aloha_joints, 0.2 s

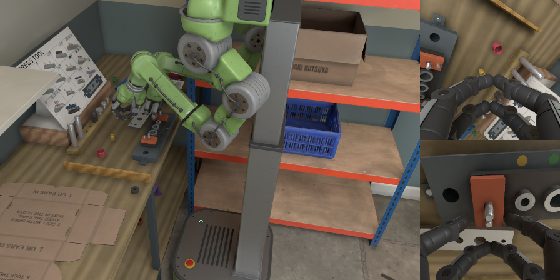R joints -9 -43 48 100 34 -111 -44, 374 -159 66, 23 0 -97, 1 100 1, 39, tips 18 -30 145, 18 25 146, -18 4 144, -18 -4 144. L joints -20 -52 67 110 140 117 5, 397 82 220, 45 -16 -88, 83 44 34, 0, tips 18 10 146, 18 -3 146, -18 -6 146, -18 7 146. Torso joints 771. Base. Camera -97 1131 985, 13 -78 -62, -98 -19 3
[-0.352, -0.910, 1.164, 1.912, 2.452, 2.049, 0.085, 0.00, 0.018, 0.010, 0.146, 0.018, -0.003, 0.146, -0.018, -0.006, 0.146, -0.018, 0.007, 0.146, -0.161, -0.758, 0.835, 1.743, 0.592, -1.933, -0.775, 0.31, 0.018, -0.030, 0.145, 0.018, 0.025, 0.146, -0.018, 0.004, 0.144, -0.018, -0.004, 0.144, 0.771, 0.000, 0.000, 0.000]

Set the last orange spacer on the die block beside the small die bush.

[-0.352, -0.910, 1.164, 1.912, 2.452, 2.049, 0.085, 0.00, 0.018, 0.008, 0.146, 0.018, 0.001, 0.145, -0.018, -0.003, 0.145, -0.018, 0.004, 0.145, -0.159, -0.758, 0.835, 1.742, 0.594, -1.935, -0.777, 0.46, 0.018, -0.037, 0.145, 0.018, 0.034, 0.146, -0.018, -0.036, 0.112, -0.018, 0.036, 0.112, 0.771, 0.000, 0.000, 0.000]
